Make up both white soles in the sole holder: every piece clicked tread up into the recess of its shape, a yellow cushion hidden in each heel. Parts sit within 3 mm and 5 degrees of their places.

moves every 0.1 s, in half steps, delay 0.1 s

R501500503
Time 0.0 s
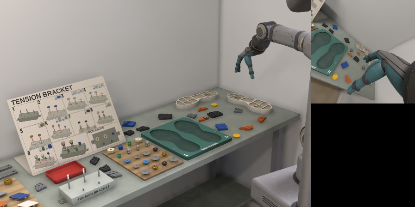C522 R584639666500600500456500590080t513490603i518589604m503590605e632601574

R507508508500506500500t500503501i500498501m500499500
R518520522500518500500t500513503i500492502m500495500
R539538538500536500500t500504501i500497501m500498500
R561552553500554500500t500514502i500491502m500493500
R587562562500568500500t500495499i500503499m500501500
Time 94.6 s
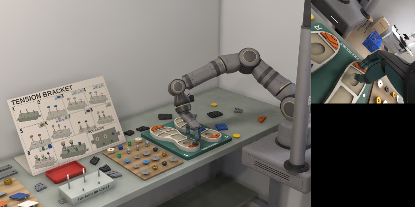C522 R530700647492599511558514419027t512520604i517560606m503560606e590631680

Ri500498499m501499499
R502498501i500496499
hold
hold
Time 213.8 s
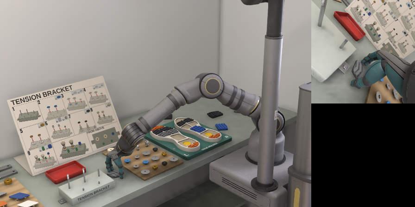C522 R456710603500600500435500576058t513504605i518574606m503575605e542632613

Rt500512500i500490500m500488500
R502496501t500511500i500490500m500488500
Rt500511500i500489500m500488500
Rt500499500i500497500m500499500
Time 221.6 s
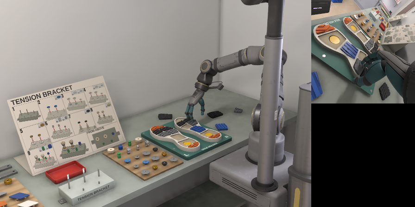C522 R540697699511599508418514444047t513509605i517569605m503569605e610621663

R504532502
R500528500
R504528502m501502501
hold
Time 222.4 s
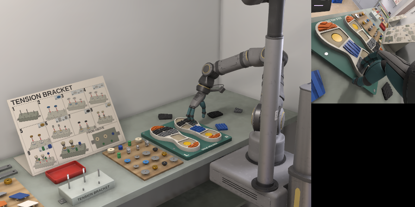C522 R541700699510599507418512444046t513509605i517568605m503568605e611623665

R503490504m500503501
hold
R500494500i500499500m500499500
hold
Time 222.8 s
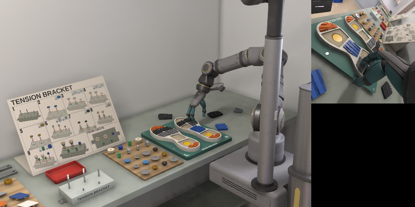C522 R541699699511599508418514444049t513509605i518570606m503571606e610622664

hold
R514490503499506502500t500497500i499503500m500503500
R534480508498514504500t500492500i500508500m500508500
R567474514495526509500
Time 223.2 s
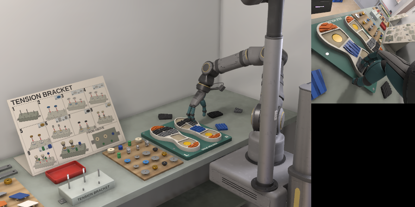C522 R542699699511599508417514445050t513508605i518571606m503571606e610622663

R596478519492536512500i500505500
R615490525492544516500
R620502525492546516500
R604516521495540515500
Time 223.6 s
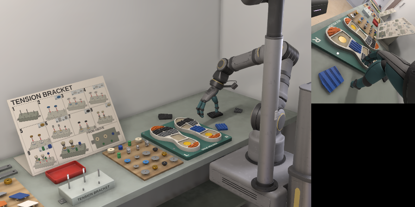C522 R556696702506600503408507461063t512501605i518578606m503577606e619619657

R578524515495530511500
R547522508497518505500
hold
R508504502500504500500
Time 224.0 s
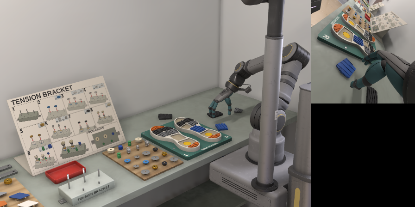C522 R568699704500600500403500477063t512501605i518578606m503577606e627620652

hold
R499500502
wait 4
R499502502
hold
hold
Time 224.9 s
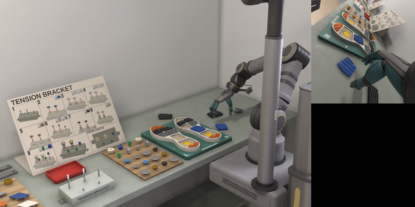C522 R568699705500600500403500478063t512501605i518578606m503577606e628620651

hold
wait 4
R495512484
R490528470500498500500
R489542459
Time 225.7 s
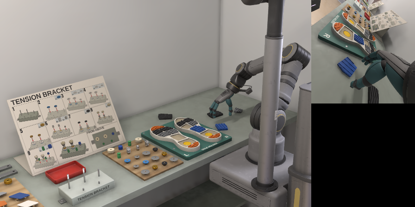C522 R568700704500600501403500478064t512501605i518578606m503577606e628620651

R496546460
R499546470
R502542483
R501532494
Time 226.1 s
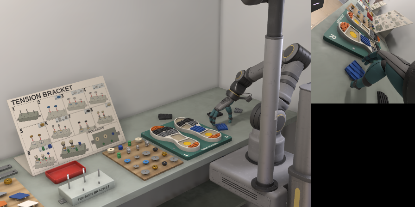C522 R567707698500600501403500477064t512501605i518578606m503577606e629620651

R498518499
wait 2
Rm500501500
hold
R499500502498500499500t500506500i500495500m500495500
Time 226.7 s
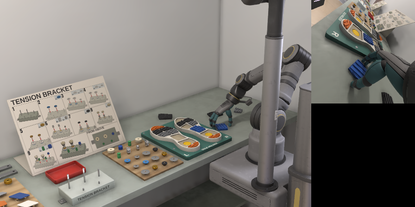C522 R567710697500600501403500477063t512501605i518578606m503577605e630621652

R499498502t500511500i500490500m500489500
R499496502t500512500i500489500m500488500
Rt500511500i500489500m500488500
R500496500t500503500i500496500m500499500
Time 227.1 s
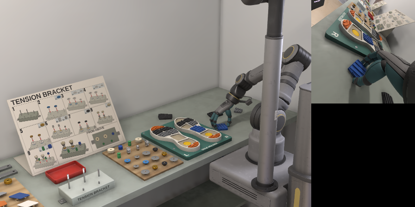C522 R567710698500600500403500477044t513511605i518568606m503567605e630622652

Rt500503500i500499500
Rt501508499i500497499m500500499
Rt501511499i500495499m500497499
R499496502t501510499
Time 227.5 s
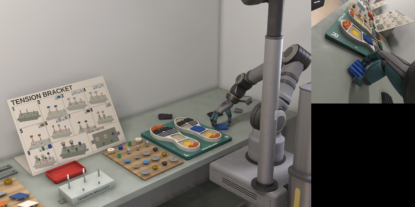C522 R567709697500600500403500477043t513512605i518568605m503567605e629621652

R496478503500502500500t500511498i500492499m500495499
R488456505500510500500
R464440513500532500500
R436438524500558500500t501511499
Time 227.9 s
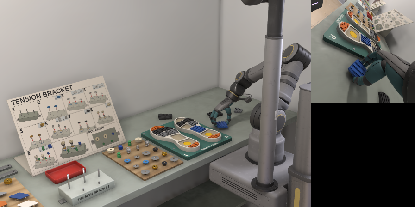C522 R566706698500600500402500479042t512512604i518567605m503566605e629620651

R412448527500582500500
R400460526500598500500
R398470516500606500500
R402478507502606501500
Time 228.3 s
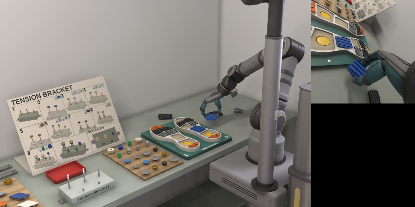C522 R554698702501600499402501521042t513512604i518567605m503566605e620612645

R418484499502594501500
R436490494502578501500
R450492493502564501500
R456492489502558501500
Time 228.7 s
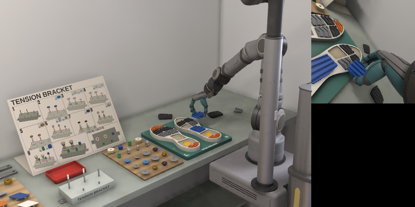C522 R541696701501600499424502565042t513512604i518567605m503566605e601604635

R460492486502554501500
R460492482501552503500
R462492481501552503500
R463494479502552501500
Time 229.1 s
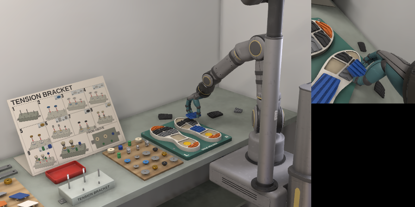C522 R535695699501600499445502584042t513512604i518567605m503566605e593603630

R461494471502564501500
R452494458503582499500
R447496442504598502500
R445498427504606500500
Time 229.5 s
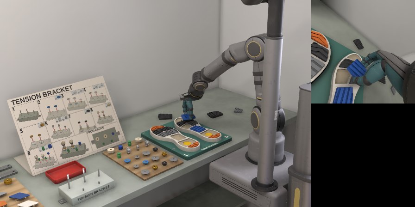C522 R529694694501600498477502597042t513512604i518567605m503566605e589603629

R449500414504610502500
R455504403502610501500
R461510395500606500500
R468516390498602499500
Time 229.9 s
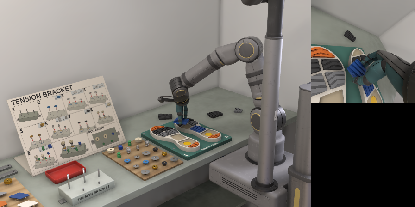C522 R521694681499600500534500594042t513512604i518567605m503566605e581606635

R477522399499588497500
R484526416499570497500
R491524442499546497500
R496516469498526499500
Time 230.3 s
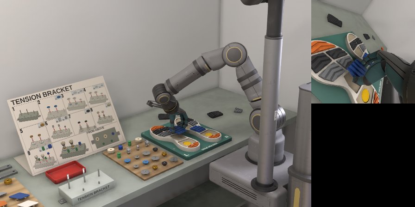C522 R517697666500600501572499569042t513512604i518567605m503566605e569612640

hold
hold
hold
hold
hold
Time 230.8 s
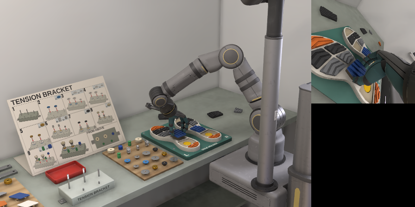C522 R517699663500600500578500563042t513512604i518567605m503566605e566614640

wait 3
R502498501
hold
hold
R503508499503500499500
R504516497505502498500
R504518496
R504514497
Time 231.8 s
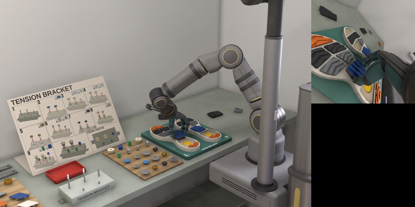C522 R517700662501600502578498563042t513512604i518567605m503566605e566614640

R503508499
hold
hold
hold
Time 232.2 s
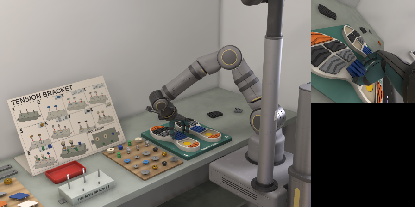C522 R517702662501600502578498562042t513512604i518567605m503566605e565615641

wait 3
Rt500506500i499496500m500498500
Rt499500500i500499500m500499500
Rt500499500i500501500m500501500
Rt500499500i500502500m500502500
Rt500498500i500503500m500503500
Rt500497500i500503500m500503500
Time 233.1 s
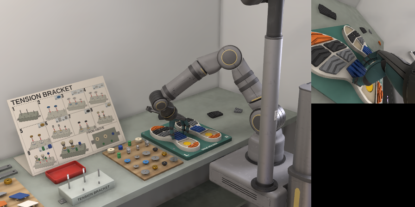C522 R517702662501600502578498562045t512510605i518568605m503568605e565615641

Rt500496500i500503500m500504500
hold
hold
Ri500501500
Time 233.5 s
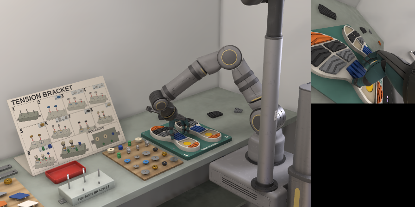C522 R517702662501600502578498562053t512506605i518572605m503572605e565615641

R501492503496500504500
R503476504487500516500
R499468502480500521500
R489468495480500521500e538480497
R476478486486500515500e513494505
